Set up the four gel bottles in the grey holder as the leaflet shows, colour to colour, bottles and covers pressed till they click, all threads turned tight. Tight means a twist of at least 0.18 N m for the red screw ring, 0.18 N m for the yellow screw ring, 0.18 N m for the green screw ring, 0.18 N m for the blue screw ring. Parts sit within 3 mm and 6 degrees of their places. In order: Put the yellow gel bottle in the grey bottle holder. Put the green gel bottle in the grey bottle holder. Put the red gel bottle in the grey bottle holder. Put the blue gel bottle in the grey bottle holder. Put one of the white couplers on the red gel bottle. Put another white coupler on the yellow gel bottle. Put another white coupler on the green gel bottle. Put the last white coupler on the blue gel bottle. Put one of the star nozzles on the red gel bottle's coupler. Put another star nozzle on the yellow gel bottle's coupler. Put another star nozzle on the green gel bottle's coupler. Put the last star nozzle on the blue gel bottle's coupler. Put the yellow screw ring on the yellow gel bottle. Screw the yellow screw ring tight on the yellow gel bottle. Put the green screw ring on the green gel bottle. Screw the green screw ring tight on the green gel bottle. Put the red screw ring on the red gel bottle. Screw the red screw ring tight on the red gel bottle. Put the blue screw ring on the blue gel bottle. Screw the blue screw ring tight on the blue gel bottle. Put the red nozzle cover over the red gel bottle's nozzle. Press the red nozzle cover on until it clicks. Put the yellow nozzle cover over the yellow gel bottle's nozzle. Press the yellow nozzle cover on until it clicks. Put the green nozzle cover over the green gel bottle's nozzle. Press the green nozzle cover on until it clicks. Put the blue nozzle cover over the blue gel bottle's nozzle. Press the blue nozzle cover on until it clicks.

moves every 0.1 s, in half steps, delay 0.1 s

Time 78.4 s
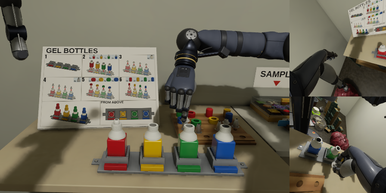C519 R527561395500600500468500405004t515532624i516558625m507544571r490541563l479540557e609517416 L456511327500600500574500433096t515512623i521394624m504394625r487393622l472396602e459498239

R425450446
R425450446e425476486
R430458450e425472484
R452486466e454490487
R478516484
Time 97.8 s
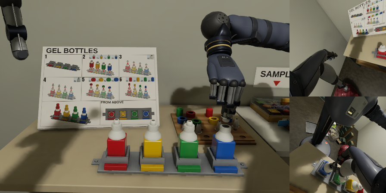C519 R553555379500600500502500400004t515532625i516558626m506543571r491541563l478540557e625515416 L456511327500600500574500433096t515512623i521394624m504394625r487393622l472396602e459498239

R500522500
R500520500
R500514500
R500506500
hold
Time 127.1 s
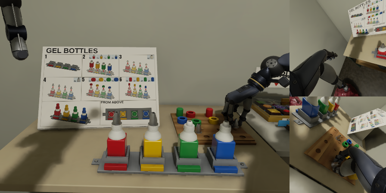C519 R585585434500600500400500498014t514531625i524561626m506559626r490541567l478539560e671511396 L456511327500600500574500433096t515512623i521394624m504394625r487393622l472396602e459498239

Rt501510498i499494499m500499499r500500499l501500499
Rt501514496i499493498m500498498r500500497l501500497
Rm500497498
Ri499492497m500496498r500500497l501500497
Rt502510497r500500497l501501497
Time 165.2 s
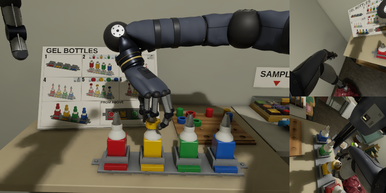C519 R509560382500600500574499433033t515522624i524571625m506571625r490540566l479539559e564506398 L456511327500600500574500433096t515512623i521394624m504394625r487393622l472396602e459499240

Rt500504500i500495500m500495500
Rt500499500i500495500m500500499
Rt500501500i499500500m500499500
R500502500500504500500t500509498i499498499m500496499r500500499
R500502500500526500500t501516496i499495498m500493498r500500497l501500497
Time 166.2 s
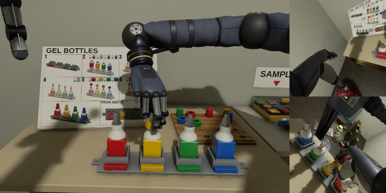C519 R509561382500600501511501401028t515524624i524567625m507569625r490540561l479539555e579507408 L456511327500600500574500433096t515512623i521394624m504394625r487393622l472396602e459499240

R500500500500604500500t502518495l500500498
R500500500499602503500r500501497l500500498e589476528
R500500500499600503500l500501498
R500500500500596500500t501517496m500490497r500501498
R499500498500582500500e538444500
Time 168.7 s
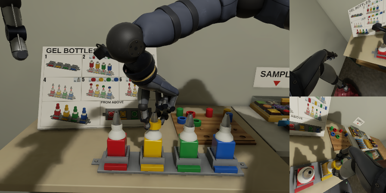C519 R509561382500600500576500565028t515524624i524566625m506568625r490542556l478542551e559488390 L456511327500600500574500433096t515512623i521394624m504394625r487393622l472396602e459499240

R501500502500516500500
hold
hold
Rt501515496i499494499m499492497r500501500
R500500500500498500500t500506499i500498500m500496499
Rt500499500i500501500m500501500r500499500
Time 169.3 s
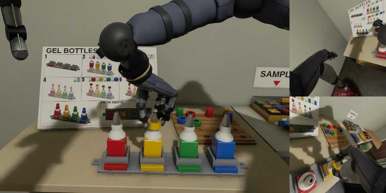C519 R509561382500600500580500560028t515524624i524567625m506569625r490543556l478542551e559488390 L456511327500600500574500433096t515512623i521394624m504394625r487393622l472396602e459499240

R502500499500496500500t500498500i500502500m500502500r500499500
R502500499500476500500t500497500i500503500m500503500e504486500
R500500500500452500500t500497500i500504500m500504500
R500498500500428500500t500495500i500506500m500505500r500499502l500499503
R500500500500412500500t500497500r500499506e533472519
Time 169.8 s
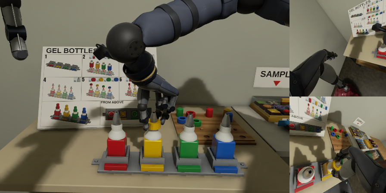C519 R509561382500600500563500578037t515520624i524571625m506573625r490542556l478542551e560486390 L456511327500600500574500433096t515512623i521394624m504394625r487393622l472396602e459499240

R501498502500404500500i500503500l501498506
R501500502500400500500l501499503e554474532
R500500500500400500500i500501500r500500502l500500503
R499498498498400501500r500500502l500500502e571486540
R500500500498400501500
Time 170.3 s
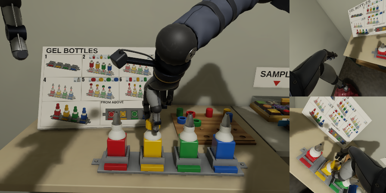C519 R508561382501600500466500594043t515517624i524575625m506576625r490541563l478540557e577478400 L456511327500600500574500433096t515512623i521394624m504394625r487393622l472396602e459499240

R500500500500402500500r500500502e581502541
R500500500500402500500r500500502l500500501
R500500500498402501500e580510532
R501500502498412501500r500500501
R501500502498424501500l501499501e540492507
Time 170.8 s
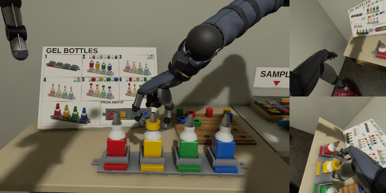C519 R509561382501600500405501531043t515517624i524575625m506576625r490541565l478540559e597480409 L456511327500600500574500433096t515512623i521394624m504394625r487393622l472396602e459499240

R500500500498430501500
R498498501500438500500
R497498502500444500500e519538519
R498500501498444501500e521576529
R501500502498438501500e517598530
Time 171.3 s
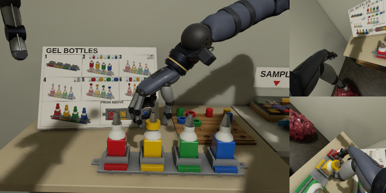C519 R508561381501600500403501474043t515517624i524576625m506576625r491541566l479539559e603487412 L456511327500600500574500433096t515512623i521394624m504394625r487393622l472396602e459499240

R501500502500430500500e505606523
R503500501500424500500e486594511
R502502499500416500500
R499500498501406502500
R499500498501400502500
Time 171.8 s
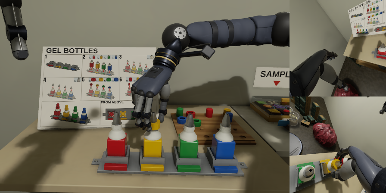C519 R509561382501600500447500415043t515517624i524576625m506576625r491541566l479539559e596508414 L456511327500600500574500433096t515512623i521394624m504394625r487393622l472396602e459499240

R500500500500398500500e413516472
R500500500500398500500
R502500499500402500500e413494461
R502500499502416499500
R501498502502436499500e446486468 Le500502500
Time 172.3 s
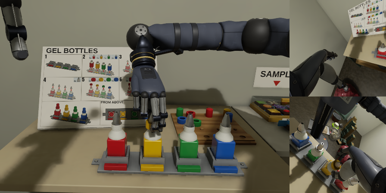C519 R509561381500600499533499406043t515517624i524576625m506576625r491541566l479539559e574510405 L456511327500600500574500433096t515512623i521394624m504394625r487393622l472396602e459499240

R501502502502462499500
hold
R501500502
hold
Rt500504500i500497500m500496500
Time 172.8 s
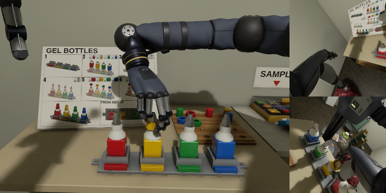C519 R509561382501600499549499413043t515517624i524576625m506576625r491541566l479539559e570509403 L456511327500600500574500433096t515512623i521394624m504394625r487393622l472396602e459499240

Rt500505500i500496500m500495500
Rt500505500i500496500m500495500
Rt500505500i500496500m500495500
R500500500501498502500t500504500i500496500m500495500
Rt500499500i500496500m500499500
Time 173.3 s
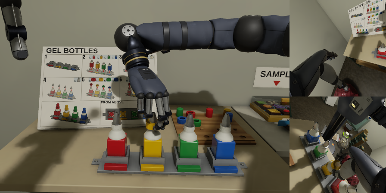C519 R509561382500600500549500413031t515523625i524569625m506569626r491541566l479539559e570509403 L456511327500600500574500433096t515512623i521394624m504394625r487393622l472396602e459499240

Ri500496500
Ri500496500
R500500500500502500500t500504499i499500500m500498499
R500500500500522500500t501511498i499498499m500495498r500500499l500500499
R500500500500548500500t501512498i499497499r500500497l500500497
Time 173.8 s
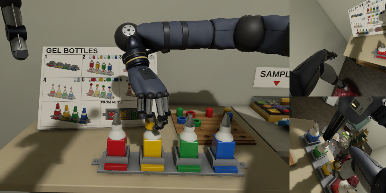C519 R509561382500600500543500410030t515523624i524567625m506569625r491541566l479539559e572509404 L456511327500600500574500433096t515512623i521394624m504394625r487393622l472396602e459499240

R500500500500574500500t501512498i499495499m500494498l501500497e559502533
R502500499500592500500i499494499m500493498r499500497
R502500499500600500500t501513497i499493498r499500497l501501498e586492538
R500500500498600501500t501515496i499493498m500492497l500500498
R500500500499600503500t502517496i499492498m500491497r500500497l500500498e584472524
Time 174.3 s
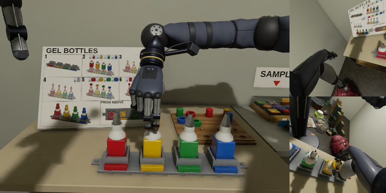C519 R509561382501600500463501407028t515524624i523567625m506568625r490540561l479540555e592508413 L456511327500600500574500433096t515512623i521394624m504394625r487393622l472396602e459499240

R499500498501598502500l500500498
R499500498500588500500r500501497l500501498
R500500500498578501500l500501498e533448500
R498500501500572500500t502514497i499494499m499493498r500501498l500501498
R498500501500568500500t501511498i499495499r500501498e505438490
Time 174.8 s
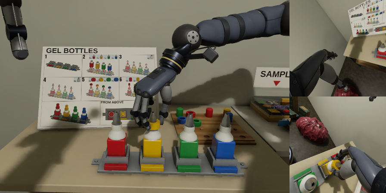C519 R508561382500600500408501462028t515524624i524567625m506568625r490541557l478540552e604495414 L456511327500600500574500433096t515512623i521394624m504394625r487393622l472396602e459499240

R500500500500564500500m500494498r500501499l500501499e496462491
R499500503500568500500r500501499e494500499
R498500504500574500500r500502499
R500500504500582500500
R501500502500588500500t502513497
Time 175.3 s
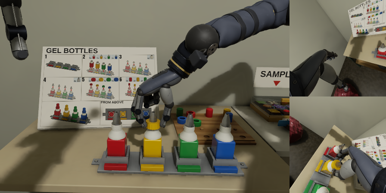C519 R508561382501600500404501527029t515524624i524567625m506568625r490543556l478541551e600491413 L456511327500600500574500433096t515512623i521394624m504394625r487393622l472396602e459499240

R500500500500596500500t502514497i499493498m500493498
R500502500502600499500t502516496m500492497e415490471
R500502500502602499500t502517496i499492498m499491497
R501500497502602499500e411486457
R501502497500602500500e415490452
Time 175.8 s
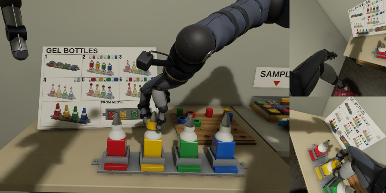C519 R509561382500600500463500593028t515524624i524567625m506568625r490543556l478541551e580490405 L456511327500600500574500433096t515512623i521394624m504394625r487393622l472396602e459499240

R500502500500604500500
R503500501499602498500e431508456
R503500501501600497500e443504458
R500502500502588499500e454496461
R500502500500572500500t501515496i499493498m500493497e466484465
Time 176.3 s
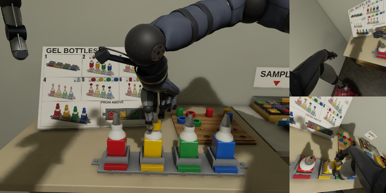C519 R509562382500600500552500585028t515524624i524566625m505568625r490543556l478541551e563490394 L456511327500600500574500433096t515512623i521394624m504394625r487393622l472396602e459499240

R501500502500546500500t501513497i499494498m501494498e478480474
R501500502500520500500t501511498i499495499
hold
hold
hold
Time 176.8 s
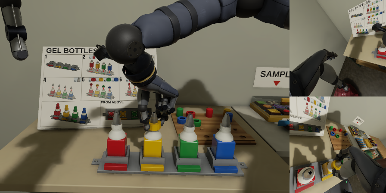C519 R509562382500600500569500572029t515523624i524567625m506568625r490543556l478541551e560488391 L456511327500600500574500433096t515512623i521394624m504394625r487393622l472396602e459499240

Rm499495499
Rt501506499i500498499m500497499
R500500500500498500500t500499500i500501500m501500500
Rt500498500i500502500m501502500
R500500500500494500500t500497500i500503500m500503500
R500500500500474500500t500497500i500504500m500504500
R500498500500448500500t500495500i500507500m500506500r500498502l500499501
